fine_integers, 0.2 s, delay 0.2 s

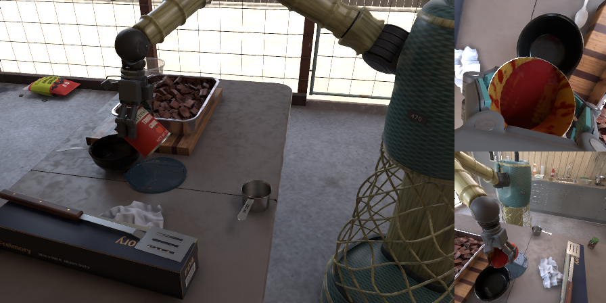R 866 -437 1002, 12 6 -99, -68 -72 -13, 100. Camera 1166 495 1507, -47 -71 -53, -83 55 -1
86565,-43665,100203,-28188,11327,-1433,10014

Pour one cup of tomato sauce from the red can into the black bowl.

86633,-43895,100004,-27562,11219,240,8490
